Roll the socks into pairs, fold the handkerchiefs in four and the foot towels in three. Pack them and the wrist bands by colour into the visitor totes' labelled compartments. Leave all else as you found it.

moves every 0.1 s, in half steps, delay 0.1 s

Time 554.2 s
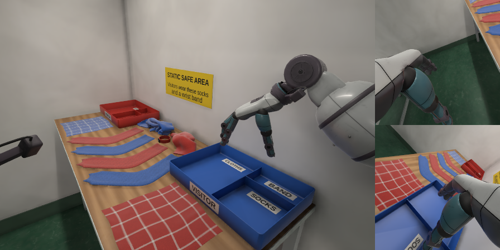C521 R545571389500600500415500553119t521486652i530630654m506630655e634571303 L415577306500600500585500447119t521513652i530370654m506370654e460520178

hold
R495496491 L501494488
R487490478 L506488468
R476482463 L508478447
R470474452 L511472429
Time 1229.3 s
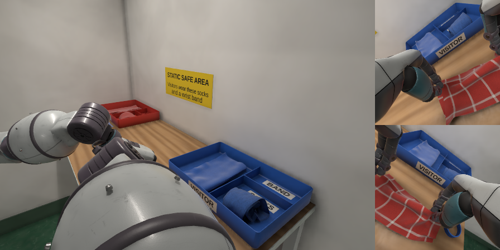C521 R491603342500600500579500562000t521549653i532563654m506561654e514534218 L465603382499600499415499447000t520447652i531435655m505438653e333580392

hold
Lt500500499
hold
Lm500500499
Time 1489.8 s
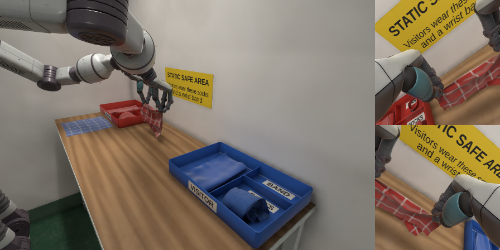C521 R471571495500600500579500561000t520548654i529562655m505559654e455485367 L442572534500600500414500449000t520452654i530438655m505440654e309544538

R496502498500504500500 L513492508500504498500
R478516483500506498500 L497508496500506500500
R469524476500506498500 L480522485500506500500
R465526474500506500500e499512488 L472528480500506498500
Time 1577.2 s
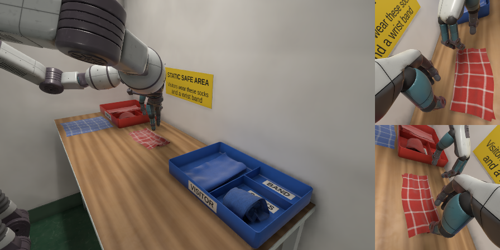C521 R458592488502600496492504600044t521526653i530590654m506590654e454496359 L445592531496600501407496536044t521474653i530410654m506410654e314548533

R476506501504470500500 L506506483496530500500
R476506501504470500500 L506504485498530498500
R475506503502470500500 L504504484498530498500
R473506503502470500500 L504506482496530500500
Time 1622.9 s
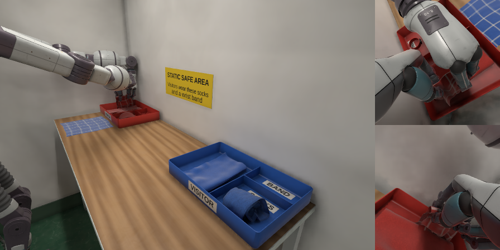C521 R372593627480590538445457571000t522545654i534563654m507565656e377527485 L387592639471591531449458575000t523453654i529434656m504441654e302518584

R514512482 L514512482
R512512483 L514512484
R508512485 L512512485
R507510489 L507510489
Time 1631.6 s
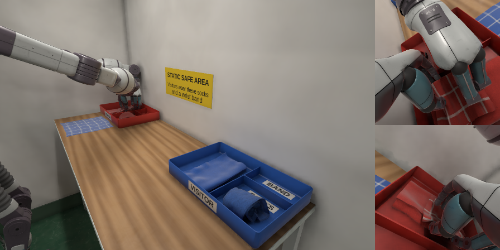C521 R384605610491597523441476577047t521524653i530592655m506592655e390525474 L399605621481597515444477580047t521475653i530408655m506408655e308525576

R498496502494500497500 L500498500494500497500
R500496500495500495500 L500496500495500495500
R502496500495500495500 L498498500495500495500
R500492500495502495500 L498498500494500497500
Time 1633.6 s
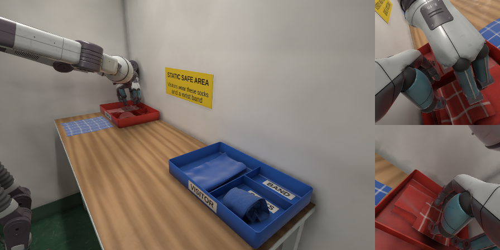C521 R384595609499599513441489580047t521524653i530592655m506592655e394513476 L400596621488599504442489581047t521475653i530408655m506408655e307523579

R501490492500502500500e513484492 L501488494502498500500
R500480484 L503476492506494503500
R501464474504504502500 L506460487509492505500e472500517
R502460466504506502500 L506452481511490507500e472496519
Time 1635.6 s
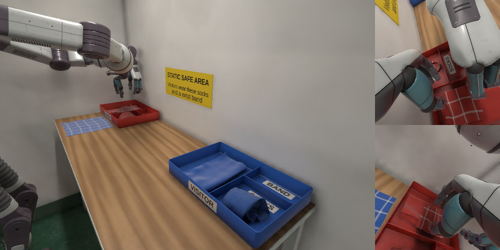C521 R385576594496598519448482584047t521524653i530592655m506592655e412498456 L402574614475595519432469567047t521475653i530408655m506408655e298522585

hold
B500499500
B500495500
B499489500
B499482500
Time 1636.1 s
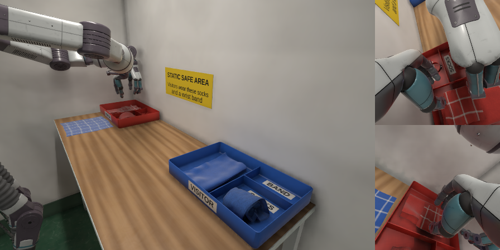C521 R386576593496598518448482584047t521524653i530592655m506592655e413498454 L403574613475595519432469567047t521476653i530408655m506408655e299522583

B499477500
B499472500
B499468500
B499466500
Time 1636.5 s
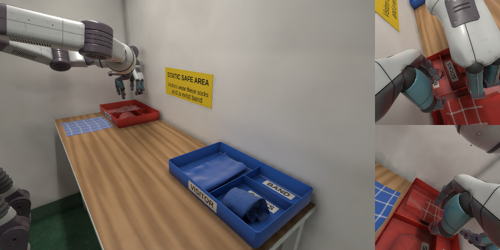C521 R392576584496598519448482584047t521524653i530592655m506592655e419498445 L410574603475595519432469567047t521475653i530408655m506408655e305522574

B498464500
B498463500
B498463500
B499464500
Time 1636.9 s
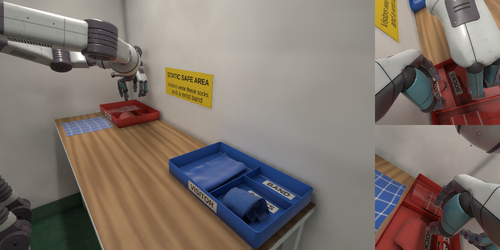C521 R401576571496598519448482584047t521524653i530592655m506592655e428498432 L418574590475595519432469567047t521476653i530408655m506408655e313522561

B499466500
B499470500
B498474500
B499479500
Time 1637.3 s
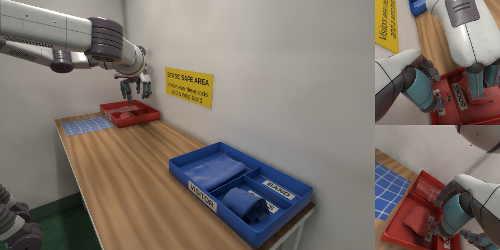C521 R408576560496598519448482584047t521524653i530592655m506592655e435498421 L426574579475595520432469567047t521475653i530408655m506408655e321522551

B499484500
B500490500
hold
hold
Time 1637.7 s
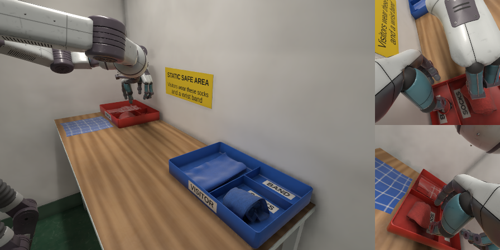C521 R411576555496598519448482584047t521524653i530592655m506592655e438498417 L428574575475595520432468567047t521475653i530408655m506408655e323522547

hold
hold
hold
hold
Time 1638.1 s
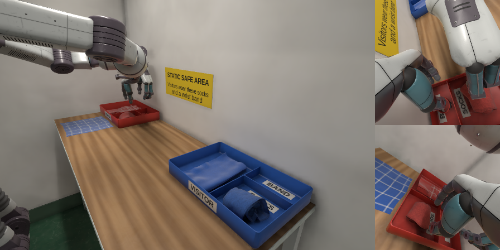C521 R410576556496598519448482584047t521524653i530592655m506592655e438498418 L428574576475595519432469567047t521475653i530408655m506408655e323522547

hold
hold
hold
hold
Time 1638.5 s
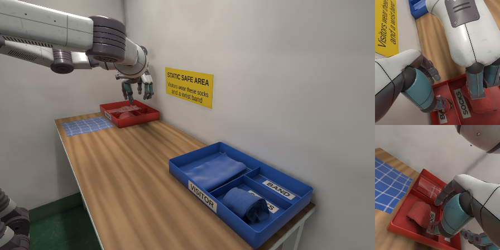C521 R410576556496598519448482584047t521524653i530592655m506592655e438498417 L428574575475595519432469567047t521475653i530408655m506408655e323522547

hold
R495500493498506500500t500497500i500503500m500503500
R487500488498514500500t500493500i500506500m500506500
R480502481496520500500t500491500i500509500m500509500
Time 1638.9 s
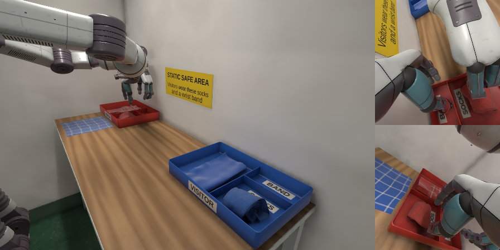C521 R409576555497598518452483586053t521521653i530595655m506595655e439495417 L428574575475595519432469567047t521475653i530408655m506408655e323522547

R477506477496524502500t500489500i500510500m500510500
R475508477496524502500t500489500i500511500m500511500e500408518
R477510477496522502500t500489500i500511500m500511500e491408525
R479510477494522501500t500489500i500511500m500511500e489428523
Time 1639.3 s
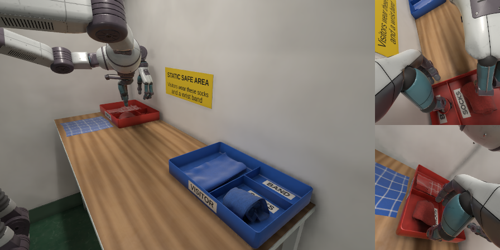C521 R405578550499599516468485593080t521508653i530609655m506609655e439477420 L428574575475595519432469567047t521475653i530408655m506408655e323522547

R477510477494522503500t500489500i499510500m500511500e495466507
R477512477494522503500t500489500i499510500m500511500e507508489
R477510477496524502500t500491500i500508500m500508500e515540476
R475510475494526501500e516556468
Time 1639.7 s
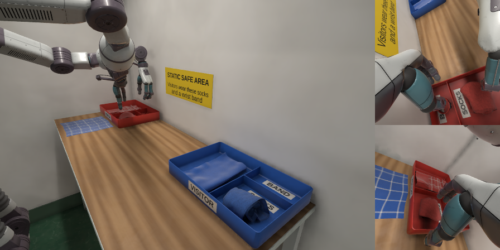C521 R400580545500599512484488598108t521494653i530623655m506622655e440477418 L428574575475595519432469567047t521475653i530408655m506408655e323522547

R473510473494528501500e512560471
R473510473494530501500e507552479
R469514474494530501500e501546488
R466516478494530501500e497544496
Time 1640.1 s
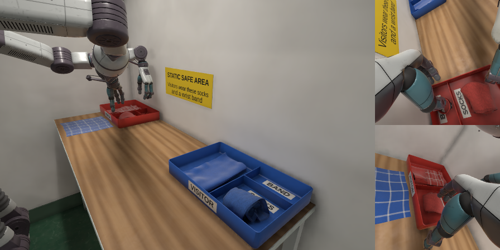C521 R394583539501600507505493600112t521492653i530624655m506623655e441488414 L428574575475595519432469567047t521476653i530408655m506408655e323522547

R466516482496530500500e492540503
R461518485496530500500
R455522488496528500500
R453522492498528500500
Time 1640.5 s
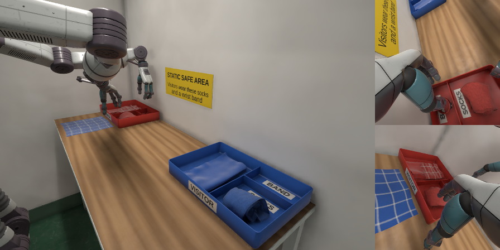C521 R387586536501600505527495596112t521492653i530624655m506623655e439497416 L428574575475595519432469567047t521475653i530408655m506408655e323522547

R450520494498530500500
R450520494498530502500e471536537
R448520496498530502500e469532541
R450522494496530500500
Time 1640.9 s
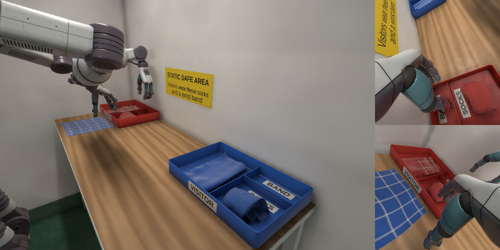C521 R377590535501600504548496588112t521492653i530624655m506623655e434505422 L428574575475595519432469567047t521475653i530408655m506408655e323522547

R450522494496530500500
R450522494498528500500 L500500500
R450522494498528500500
R450520494496530500500e455534543
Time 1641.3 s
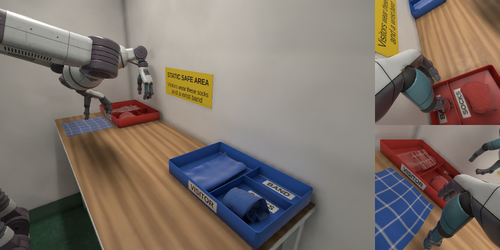C521 R367595534500600502565498576112t521492653i530624655m506623655e426514429 L428574575475595519432469567047t521475653i530408655m506408655e323522547

R454520496496528500500e455528541
R460518497498524500500e458528533
R466516496498520500500e465526526
R474510497498516500500
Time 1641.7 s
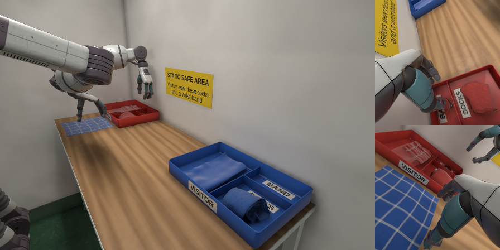C521 R358598533500600501578499562112t521492653i530624655m506623655e418520436 L428574575475595519432469567047t521476653i530408655m506408655e323522547

R484506498498510500500
hold
hold
hold
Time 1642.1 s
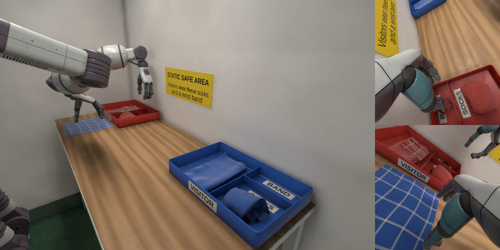C521 R356599533500600500581500559112t521492653i530624655m506623655e415522438 L428574575475595519432469567047t521475653i530408655m506408655e323522547

hold
hold
R500496502
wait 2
R500500500
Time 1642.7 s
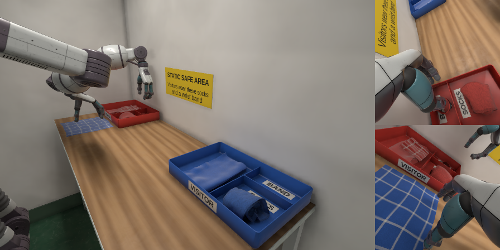C521 R356599533500600500581500559112t521492653i530624655m506623655e415522438 L428574575475595519432469567047t521475653i530408655m506408655e323522547

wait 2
R500504502
R498510504
R495520505e490522499
R495526507e483542492
R493532509502500498500e478558485
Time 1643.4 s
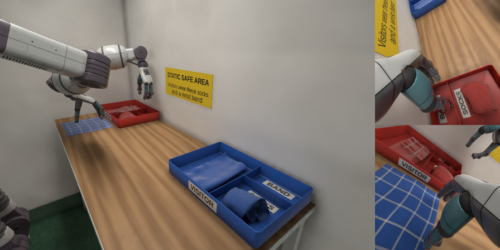C521 R356601534500600500581500559112t521492653i530624655m506623655e413526437 L428574575475595519432469567047t521475653i530408655m506408655e323522547

R493530509e474562481
R493532509e470562480
R495532509e470560480
R493528507e474550483
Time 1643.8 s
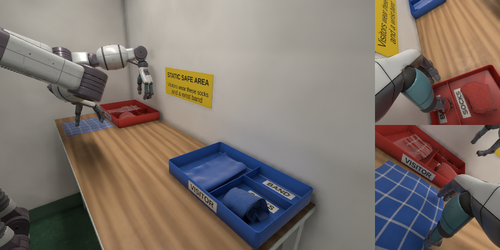C521 R355608536501600500581499559112t521492653i530624655m506623655e407539434 L428574575475595519432469567047t521475653i530408655m506408655e323522547

R496520503e479538487
R498510504e487522492
hold
hold
